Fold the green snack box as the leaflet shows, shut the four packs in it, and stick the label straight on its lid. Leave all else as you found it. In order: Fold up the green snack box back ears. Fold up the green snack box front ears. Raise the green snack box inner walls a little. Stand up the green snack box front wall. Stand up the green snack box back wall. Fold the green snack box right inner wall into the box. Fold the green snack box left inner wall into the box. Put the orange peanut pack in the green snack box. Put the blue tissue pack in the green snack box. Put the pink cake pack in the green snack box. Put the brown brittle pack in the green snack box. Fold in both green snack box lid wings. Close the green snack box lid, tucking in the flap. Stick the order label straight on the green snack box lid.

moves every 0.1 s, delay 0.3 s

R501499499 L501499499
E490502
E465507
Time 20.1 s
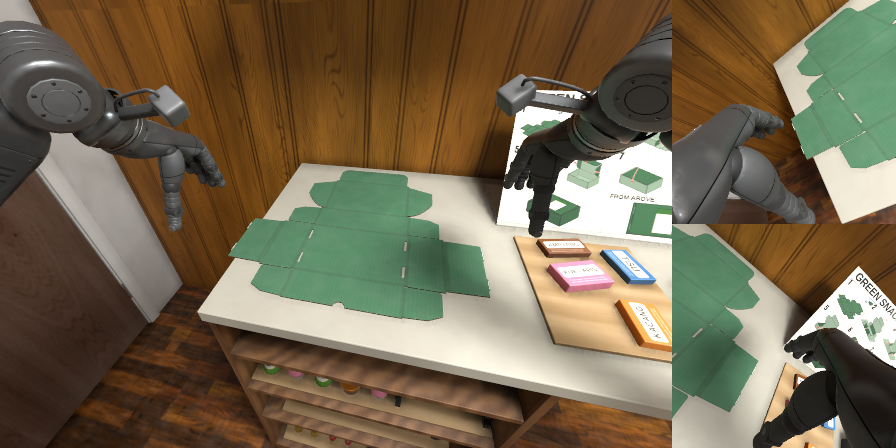C539 R566561339500600500520500598096t515488623i521606624m504606625r487607622l472604602e612552269 L444561347500600500480500402096t515512623i521394624m504394625r487393622l472396602e383555288 E512529

E433514
E411519
E409519
E430515
hold
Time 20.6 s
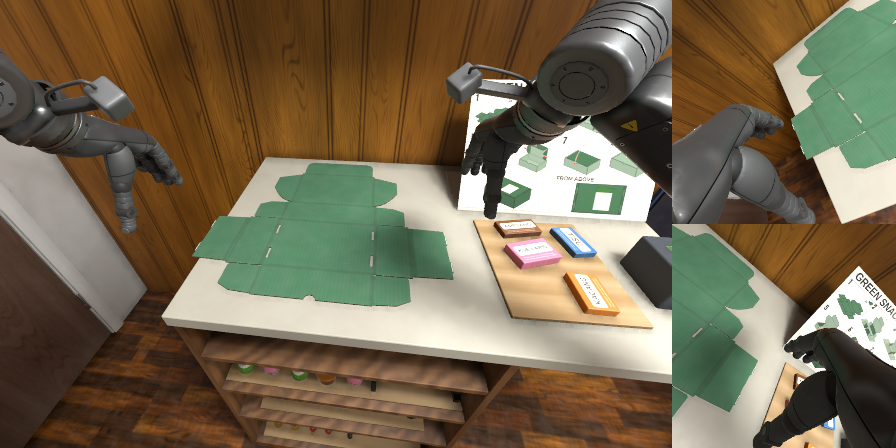C541 R548561349500600500505500600096t515488623i521606624m504606625r487607622l472604602e604552287 L427560337500600500496500400096t515512623i521394624m504394625r487393622l472396602e375554269 E503531

hold
hold
hold
hold
hold
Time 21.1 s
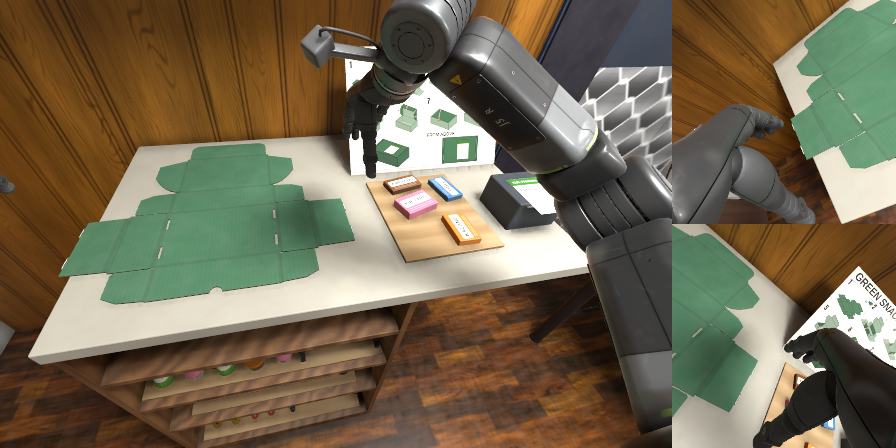C544 R512559358500600500476500597096t515488623i521606624m504606625r487607622l472604602e583551314 L399559313500600500524500403096t515512623i521394624m504394625r487393622l472396602e368553233 E486534

hold
B502504499
B508515498
R499499499 L499499499 B517529495
B524541493
B527548492
B527548493
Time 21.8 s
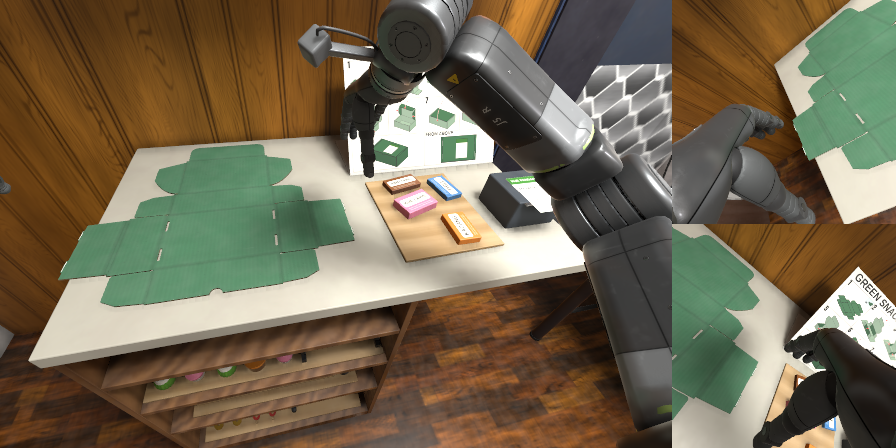C544 R511559358499600500476500597096t515488623i521606624m504606625r487607622l472604602e582551315 L398558312499600500524500403096t515512623i521394624m504394625r487393622l472396602e368553233 E486534

B524542494
B518531495
B509517497
hold
hold
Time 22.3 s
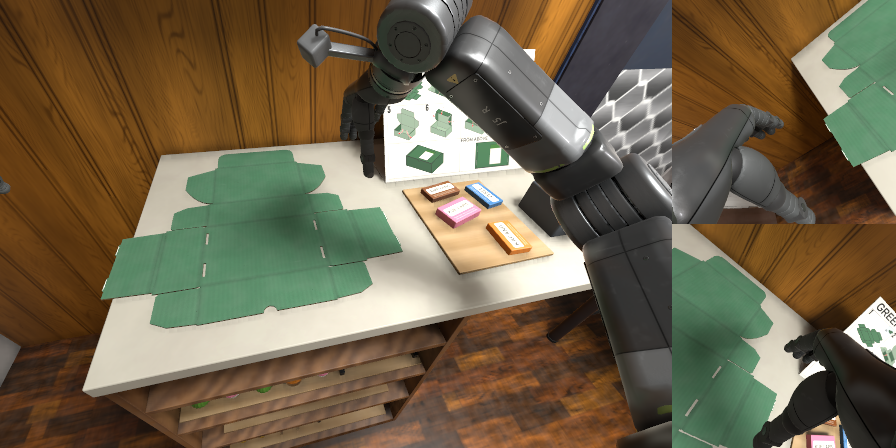C544 R511560358501600500476500597096t515488623i521606624m504606625r487607622l472604602e584550314 L399559312501600500524500403096t515512623i521394624m504394625r487393622l472396602e370553232 E486534

hold
hold
hold
hold
hold
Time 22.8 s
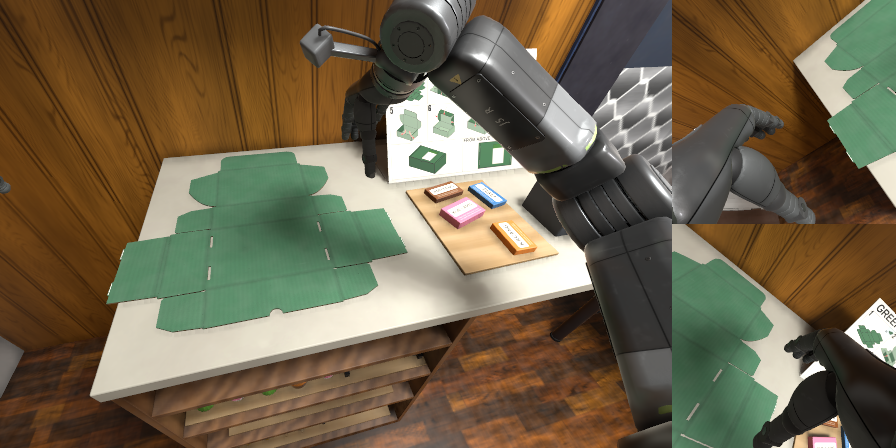C544 R511559358500600500476500597096t515488623i521606624m504606625r487607622l472604602e583551315 L398558312500600500524500403096t515512623i521394624m504394625r487393622l472396602e367553233 E486534

hold
hold
hold
hold
hold
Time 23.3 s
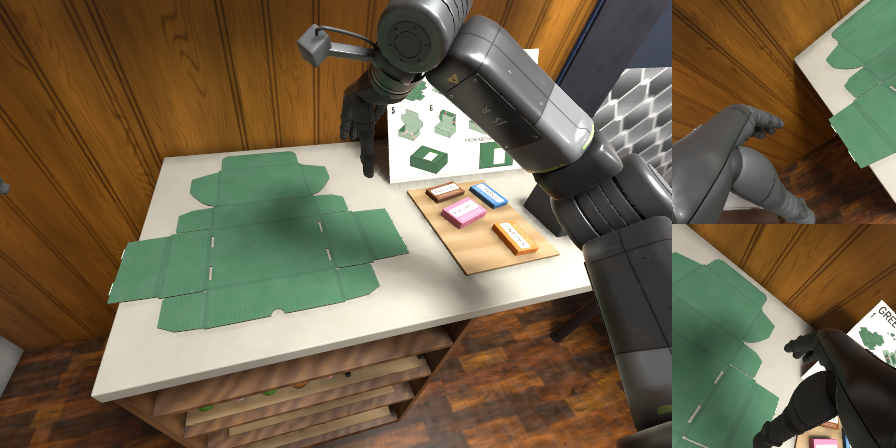C544 R511559358500600500476500597096t515488623i521606624m504606625r487607622l472604602e583550315 L398559312500600500524500403096t515512623i521394624m504394625r487393622l472396602e368553233 E486534

R499500498499500501500
R497501497498499503500
R493503495497498504500e501501500
R491504494496497506500e502501499
R488505491494497508500e502501499
R485505489492497511500e502503499
R482507487490497512500e503503499
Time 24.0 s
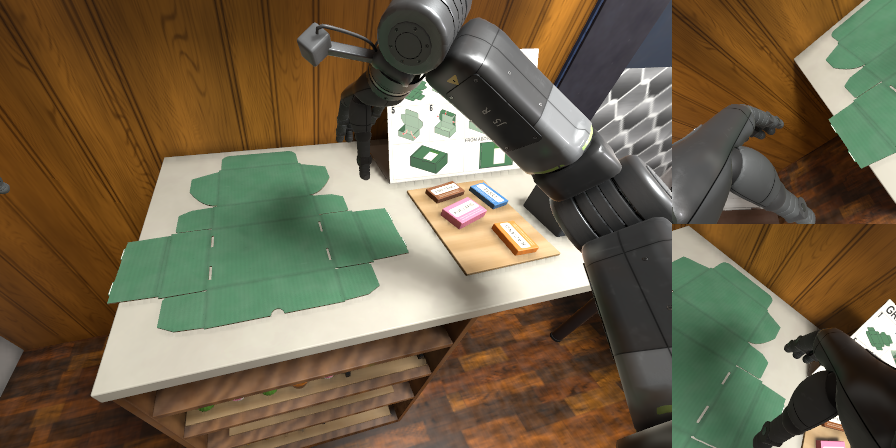C544 R509560357497600497474502597096t515488623i521606624m504606625r487607622l472604602e583551315 L398559312500600500524500403096t515512623i521394624m504394625r487393622l472396602e368553233 E486534

R479506485488497514500e503504499
R477504482486497516500e503504499
R475502479484497519500e503505499
R474499477481498521500e505505498
R474495476479499522500e505506498
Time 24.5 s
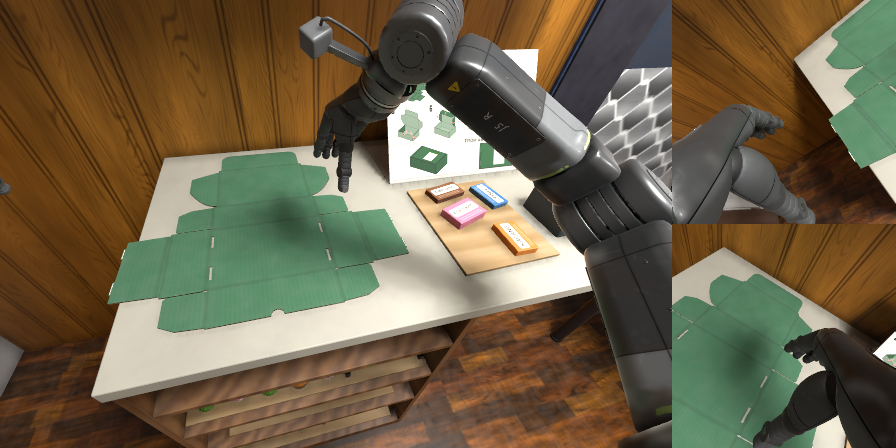C544 R501563352481597483469510594096t515488623i521606624m504606625r487607622l472604602e584552314 L398559312500600500524500403096t515512623i521394624m504394625r487393622l472396602e368553233 E486534

R475490476476501523500e505506498
R475485477473502524500e505507498
R476480479470503526500e506507497
R479474483468505527500e506507497
R483469488465507527500e507507496
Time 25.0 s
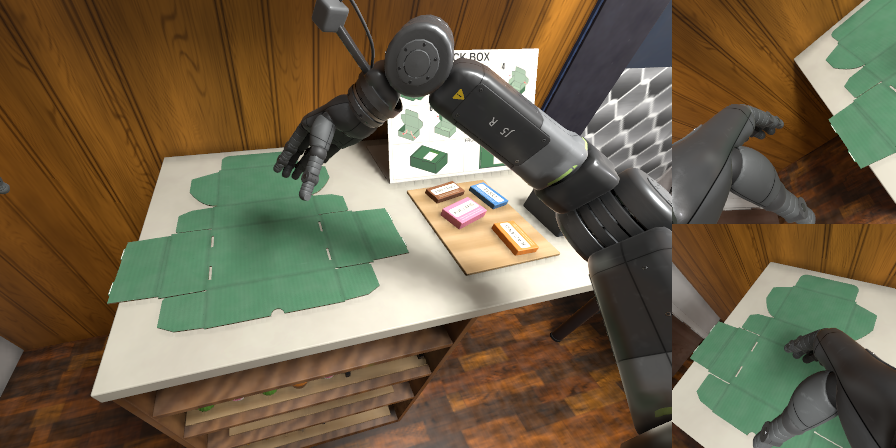C544 R486561339449571452459530586096t515488623i521606624m504606625r487607622l472604602e586554313 L398559312500600500524500403096t515512623i521394624m504394625r487393622l472396602e368553233 E486534

R487464496462509527500e508507496
R491461505459511527500e507507496
R497461516456513527500e507508496
R503461527454514526500e507508496
R508466537451515526500e507508496
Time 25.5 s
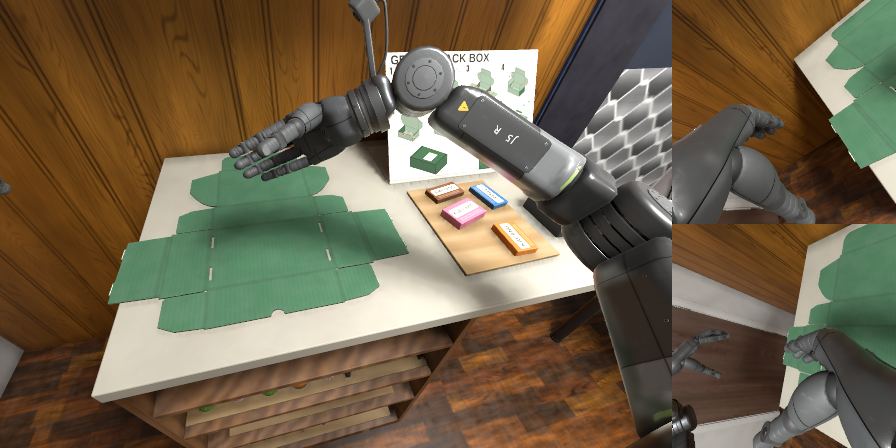C544 R475545333424508435449554567096t515488623i521606624m504606625r487607622l472604602e589557312 L398559312500600500524500403096t515512623i521394624m504394625r487393622l472396602e368553233 E486534

R513471544450515525500e505507497
R516478549449515524500e505506497
R519485551449514523500e503504498
R519493551449513522500e501502499
R519501550448512521500e500501500
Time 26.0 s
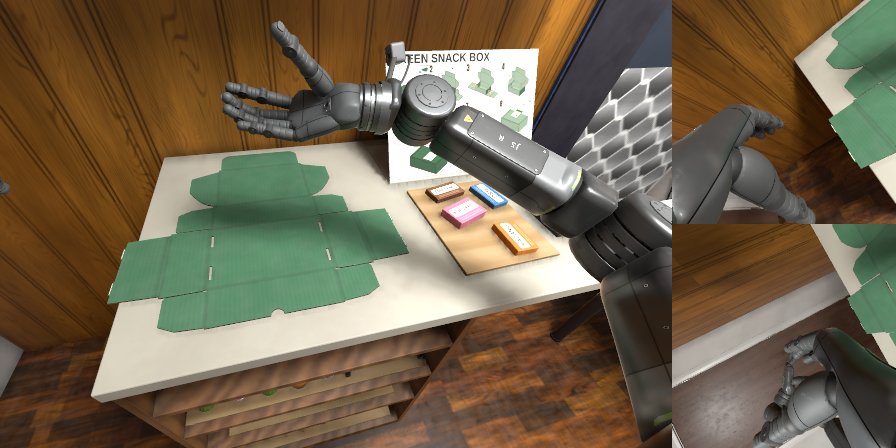C544 R478526350425437479434568531096t515488623i521606624m504606625r487607622l472604602e593560310 L398559312500600500524500403096t515512623i521394624m504394625r487393622l472396602e368553233 E486534

R518512547447512519500e500500500
R517523543447511518500
R517528538448511517500
R516532530450510515500e498497501
R515530522453510513500
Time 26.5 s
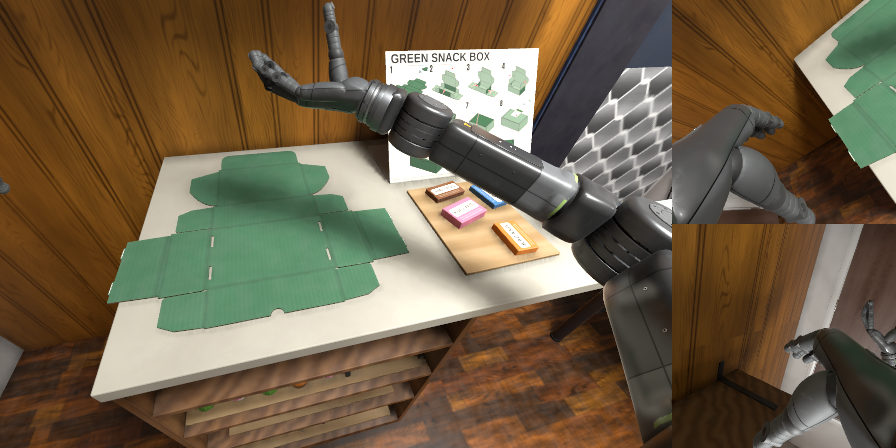C544 R487526378454431555415551493096t515488623i521606624m504606625r487607622l472604602e594561309 L398559312500600500524500403096t515512623i521394624m504394625r487393622l472396602e368553233 E486534

R512527513455509511500e498494502
R510522505457508510500e498490502
R510519497460506508500e500489501
R514519493461505506500e503490499
R521522491461506505500e505493498
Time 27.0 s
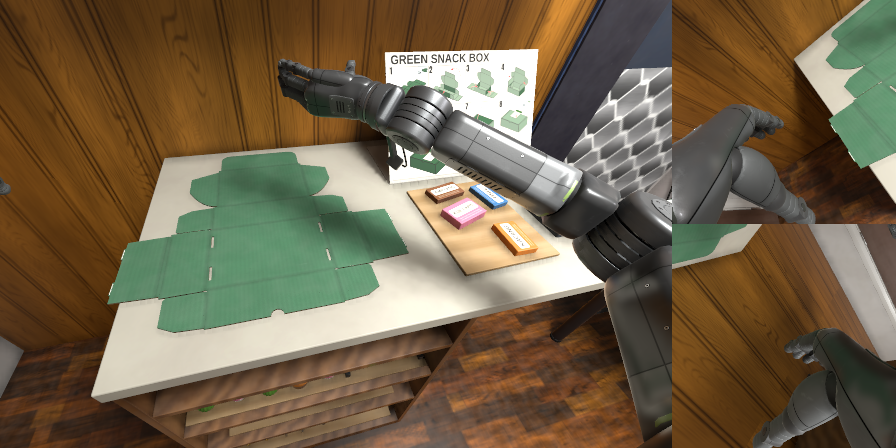C544 R494542391476480595404521480096t515488623i521606624m504606625r487607622l472604602e593560310 L398559312500600500524500403096t515512623i521394624m504394625r487393622l472396602e368553233 E486534

R527524490461506504500e506495497
R532525487462506503500e509497495
R536524484462505502500e511499494
R536521479463504503500
R535516476465502503500
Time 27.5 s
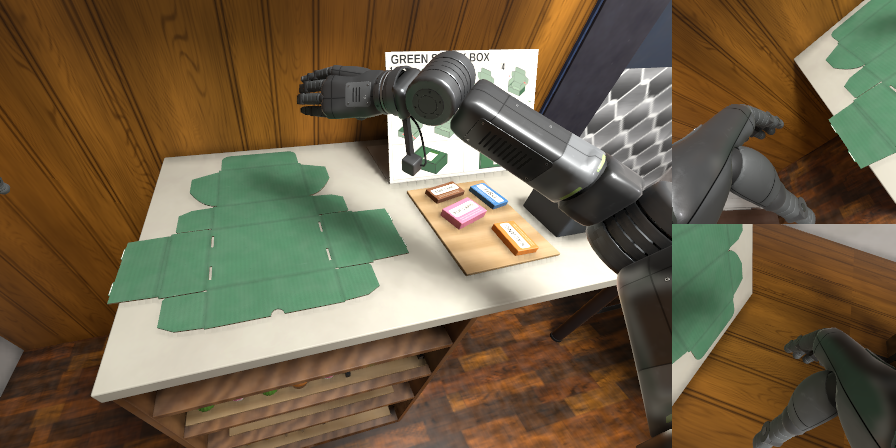C544 R504556388486546588401497485096t515488623i521606624m504606625r487607622l472604602e595556309 L398559312500600500524500403096t515512623i521394624m504394625r487393622l472396602e368553233 E486534

R531511473468500504500
R529506470471498504500
R525501470474497504500
R523496470476496505500
R520494472479495505500
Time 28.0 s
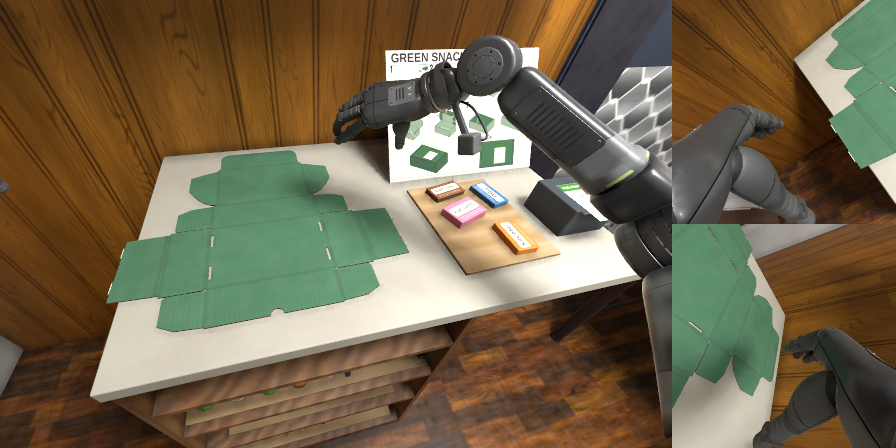C544 R520566376485586549401486494096t515488623i521606624m504606625r487607622l472604602e601555305 L398558312500600500524500403096t515512623i521394624m504394625r487393622l472396602e368553233 E486534

R519492474482495505500
R516491477485494504500
R515490479487495504500
R512491482489495503500
R510492485492496503500
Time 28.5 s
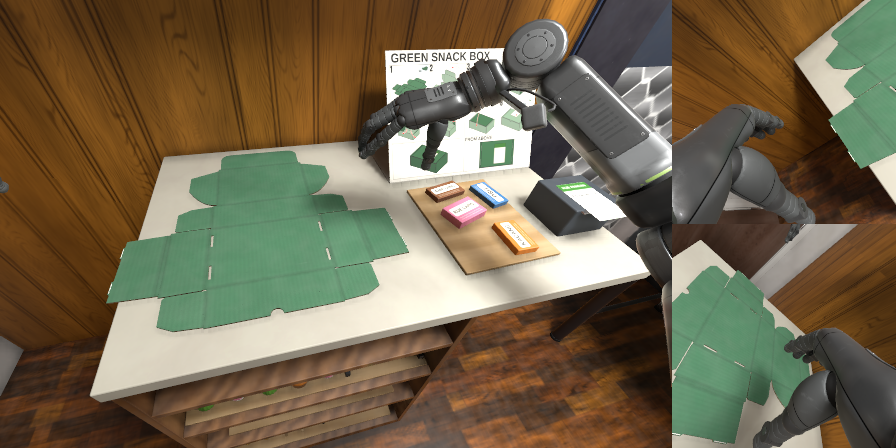C544 R530565361475596515403476493096t515488623i521606624m504606625r487607622l472604602e606555302 L398558312500600500524500403096t515512623i521394624m504394625r487393622l472396602e368553233 E486534

R508493489494497502500
R506495492496498502500
R504496495497499501500
hold
hold
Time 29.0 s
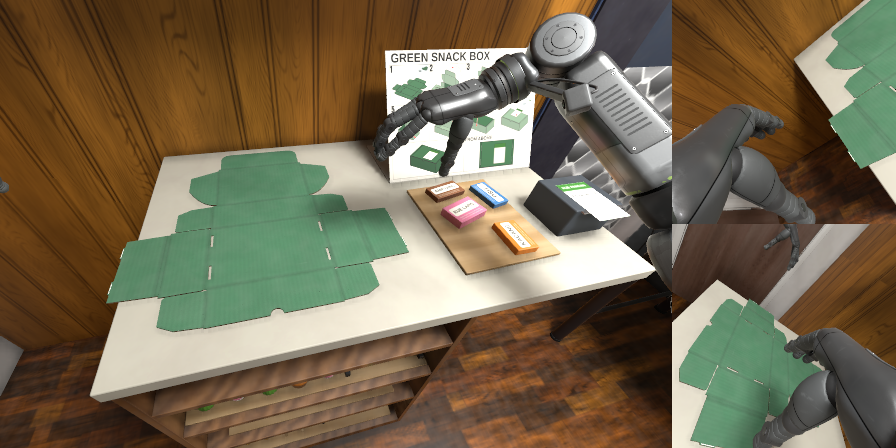C544 R535561353470595499405470491096t515488623i521606624m504606625r487607622l472604602e608556300 L398558312500600500524500403096t515512623i521394624m504394625r487393622l472396602e368553233 E486534

hold
hold
hold
R500499498
R500498498
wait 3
